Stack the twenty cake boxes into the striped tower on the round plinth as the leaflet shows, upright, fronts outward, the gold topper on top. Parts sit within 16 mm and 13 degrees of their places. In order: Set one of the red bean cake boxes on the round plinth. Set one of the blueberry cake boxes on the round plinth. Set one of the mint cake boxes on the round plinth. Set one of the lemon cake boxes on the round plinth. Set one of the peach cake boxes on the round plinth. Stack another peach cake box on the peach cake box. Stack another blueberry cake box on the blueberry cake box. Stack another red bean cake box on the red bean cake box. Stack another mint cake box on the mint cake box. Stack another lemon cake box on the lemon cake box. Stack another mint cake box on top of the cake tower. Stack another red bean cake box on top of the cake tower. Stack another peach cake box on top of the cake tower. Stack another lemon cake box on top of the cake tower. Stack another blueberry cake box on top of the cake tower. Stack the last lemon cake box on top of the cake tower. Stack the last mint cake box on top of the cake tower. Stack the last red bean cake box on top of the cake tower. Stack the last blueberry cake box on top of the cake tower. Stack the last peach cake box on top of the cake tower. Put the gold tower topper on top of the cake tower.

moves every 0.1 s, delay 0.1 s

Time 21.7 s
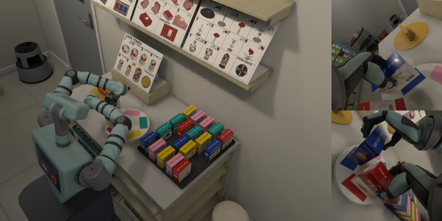C544 R423817560513598485575500566041t513512605i518565606m503565605e451767497 L419817592499600500587501450041t512488605i518435605m503434605e369755580

R500520498e499511500 L500520498
R499514498t501514498e497505501 L499514498t501486498
R499508498i499491498e499503500 L499508498t501484497i500508499
R500504498e500503500 L500503498
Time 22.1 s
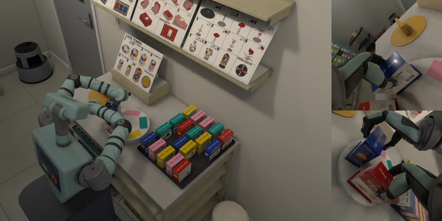C544 R422826560513598485575500566041t513511604i518565606m503565605e450770497 L419826592499600500587501450041t512488605i518435605m503434605e369760581

R500501498t500508499i500495499m500497499e500501500 L500501499t500491499i500505500m500503500
Rt500501500i501500500m500499500e499498500 L500500499t500499500i500501500m500501500
R500499498t500499500i501501500m500501500 Lt500501500i500499500m500499500
Rt500499500i500502500m500502500 Lt500502500i500499500m500499500
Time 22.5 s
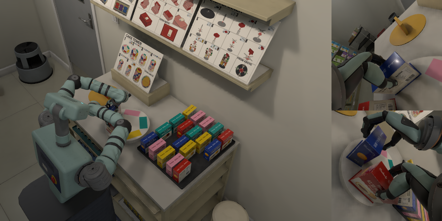C544 R423827560513598485575500566043t513510604i518565605m503565605e450769497 L419827592499600500587501450042t512489605i518434606m503434605e370761581

Rt500498500i500502500m500503500 Lt500502500i500498500m500498500
Rt500498500i500503500m500503500 Lt500502500i500497500m500497500
Rt500493500i500509500m500508500 Lt500507500i500492500m500492500
R500498499m500508500
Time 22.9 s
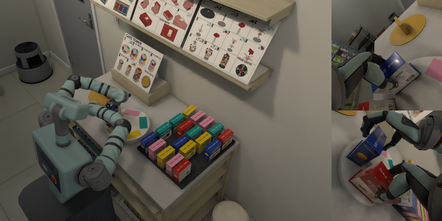C544 R422827560513598485575500566050t513507605i518570605m503570605e450769497 L419827592499600500587501450050t512492605i518430606m503430605e370761581

R500496499t500496500e499495500 L500497498
R500493498e499491500 L500493498
R500484498e500488499 L499483499
R500476498 L499475499
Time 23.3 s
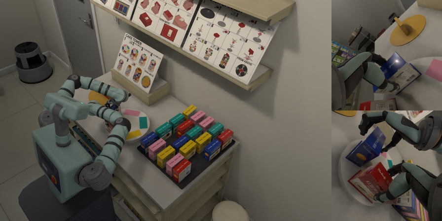C544 R423826560513598485575500566060t513503605i518575605m503576605e450767497 L419826592499600500586501450060t512497605i518425606m503425605e370760581

R499473498 L500474498
R500476498e502495499 L500477498
R501483499 L500482499
R500489499 L500488499
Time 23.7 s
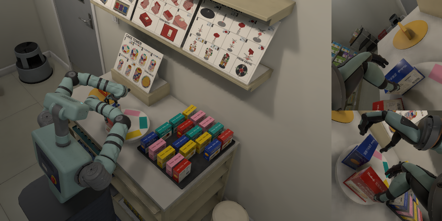C544 R423815560513598485575500566060t513503605i518576605m503576605e450761497 L418816591500600500587500450060t512497605i518425606m503425605e368753580

L500494499
hold
R500498498 L500498498
hold
B500500499
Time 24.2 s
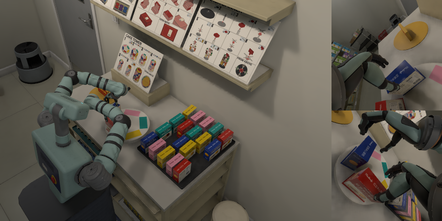C544 R423814560513598485575500566060t513503605i518576605m503576605e450760496 L419814592499600500587501450060t512497605i518425606m503425605e368751580

B498500490
B494500475
B491500460
B488500448
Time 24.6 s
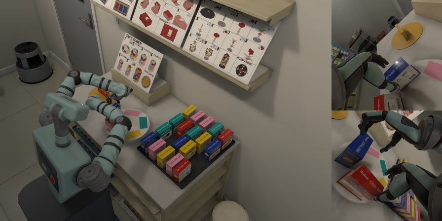C544 R429814555512598484579500561060t513503605i518576605m503576605e452760489 L427814587500600500583500444060t512497605i518425606m503425605e376751578

B486500439
B485500434
B485500433
B486501437
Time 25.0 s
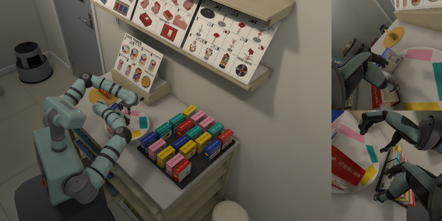C544 R443814538509598482590500544060t513503605i518576605m503576605e453760470 L447814570500600501570501429060t512497605i518425606m503425605e396751572

B488501445
B491500456
B494499471
B497500487
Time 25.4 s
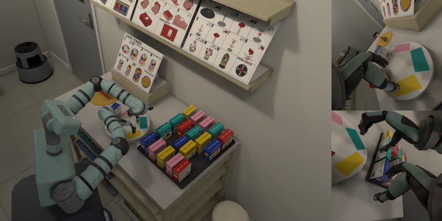C544 R450814526506598481595500532060t513503605i518576605m503576605e451760458 L459814557500600501560501420060t512497605i518425606m503425605e407752566

hold
hold
hold
hold
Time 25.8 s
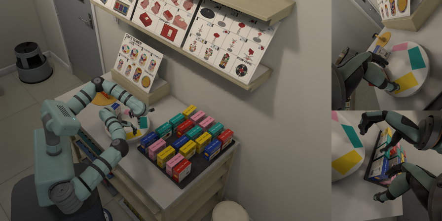C544 R451814526506598481595500531060t513503605i518576605m503576605e451760456 L460814556500600500559500420060t512497605i518425606m503425605e409752565

hold
hold
hold
hold
R502499498500497500500 L501498499500496498500
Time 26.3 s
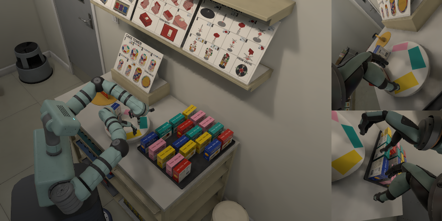C544 R451814525506598481595500531060t513503605i518576605m503576605e451760456 L460814556500600500559501420060t512497605i518425606m503425605e409751565

R506499496499493499500 L503498498500492495500
R512499493498487499500 L506499498499485490500
R517499491497481499500 L508499498499479487500
R521500490496477498500 L511499497499474485500
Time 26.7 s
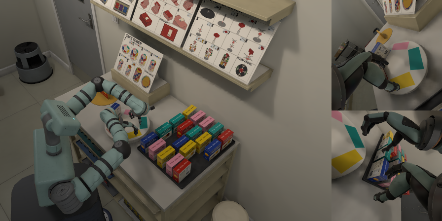C544 R454814524509598480591500542060t513503605i518576605m503576605e455762453 L462814556508600500569495428060t512497605i518425606m503425605e409752565

R523500490496476497500 L512499497498472484500
R523500489496475496500 L512500497497470485500
R522500489497475496500 L512500497497470486500
R522500489497475496500 L512500497497470487500
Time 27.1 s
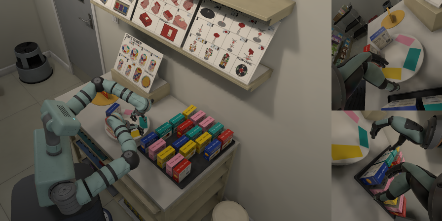C544 R464814521521596480570500571060t513503605i518576605m503576605e465767442 L468814555529595506590475463060t512497605i518425606m503425605e409752565

R523500488497475496500 L513499497496469488500
R523500488498475496500 L513499497495469489500
R523500488498475496500 L513499497495469490500
R523500488498475495500 L514499497494469491500
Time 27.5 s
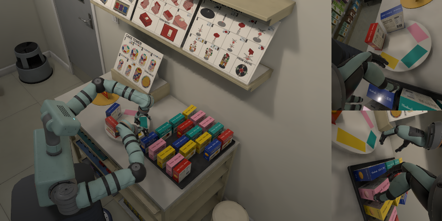C544 R477815516535593488533500594060t513503605i518576605m503576605e474774426 L475815555541589519589456515060t512497605i518425606m503425605e410753565

R523500489499475495500 L514500497493469493500
R523501488500475495500 L514500497493468494500e507501494
R524500488500475495500 L514499497492468494500
R524500487500474495500 L515498497492468495500
